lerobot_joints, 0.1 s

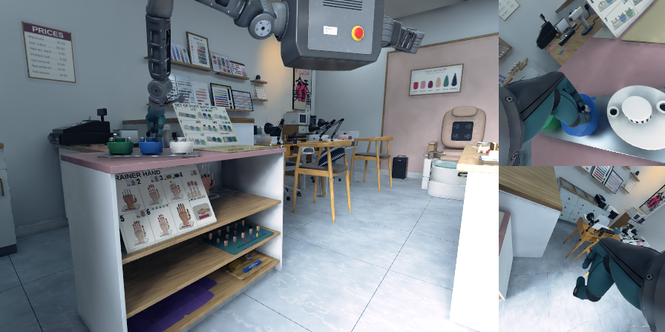R joints 98 70 -75 110 76 -81 40, 544 -332 1260, 1 0 -100, 100 -1 1, 11, tips 17 29 107, 17 65 108, 7 44 74, -10 40 66. L joints 50 115 -108 110 -28 -10 126, 239 632 875, 1 3 -100, -94 -33 -2, 7, tips 15 -30 125, 16 -59 126, 7 -44 67, -10 -41 59. Torso joints 428. Base. Camera -900 531 916, 96 -25 -15, -25 -97 0
{"right_j1.pos": 98.0, "right_j2.pos": 70.5, "right_j3.pos": -75.0, "right_j4.pos": 110.2, "right_j5.pos": 76.3, "right_j6.pos": -81.5, "right_j7.pos": 39.9, "right_grip.pos": 11, "right_thumb_x.pos": 17.1, "right_thumb_y.pos": 28.9, "right_thumb_z.pos": 107.0, "right_index_x.pos": 17.4, "right_index_y.pos": 65.1, "right_index_z.pos": 108.0, "right_middle_x.pos": 6.6, "right_middle_y.pos": 43.9, "right_middle_z.pos": 73.9, "right_ring_x.pos": -9.9, "right_ring_y.pos": 40.2, "right_ring_z.pos": 65.9, "left_j1.pos": 49.9, "left_j2.pos": 114.9, "left_j3.pos": -108.5, "left_j4.pos": 110.4, "left_j5.pos": -28.4, "left_j6.pos": -10.0, "left_j7.pos": 125.9, "left_grip.pos": 7, "left_thumb_x.pos": 15.2, "left_thumb_y.pos": -29.7, "left_thumb_z.pos": 124.5, "left_index_x.pos": 15.6, "left_index_y.pos": -59.2, "left_index_z.pos": 125.8, "left_middle_x.pos": 6.8, "left_middle_y.pos": -43.9, "left_middle_z.pos": 67.1, "left_ring_x.pos": -10.3, "left_ring_y.pos": -41.3, "left_ring_z.pos": 59.4, "t1.pos": 428.0, "forward.pos": 0.0, "left.pos": 0.0, "turn_left.pos": 0.0}

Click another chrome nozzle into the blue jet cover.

{"right_j1.pos": 98.0, "right_j2.pos": 70.5, "right_j3.pos": -75.0, "right_j4.pos": 110.2, "right_j5.pos": 76.3, "right_j6.pos": -81.5, "right_j7.pos": 39.9, "right_grip.pos": 11, "right_thumb_x.pos": 17.2, "right_thumb_y.pos": 28.3, "right_thumb_z.pos": 106.8, "right_index_x.pos": 17.9, "right_index_y.pos": 64.9, "right_index_z.pos": 108.2, "right_middle_x.pos": 6.5, "right_middle_y.pos": 43.5, "right_middle_z.pos": 73.5, "right_ring_x.pos": -9.9, "right_ring_y.pos": 40.3, "right_ring_z.pos": 65.3, "left_j1.pos": 50.0, "left_j2.pos": 114.8, "left_j3.pos": -108.6, "left_j4.pos": 110.3, "left_j5.pos": -28.4, "left_j6.pos": -10.1, "left_j7.pos": 125.9, "left_grip.pos": 13, "left_thumb_x.pos": 15.2, "left_thumb_y.pos": -24.6, "left_thumb_z.pos": 124.5, "left_index_x.pos": 15.7, "left_index_y.pos": -63.6, "left_index_z.pos": 125.2, "left_middle_x.pos": 6.7, "left_middle_y.pos": -44.1, "left_middle_z.pos": 66.8, "left_ring_x.pos": -10.3, "left_ring_y.pos": -41.6, "left_ring_z.pos": 59.3, "t1.pos": 428.0, "forward.pos": 0.0, "left.pos": 0.0, "turn_left.pos": 0.0}
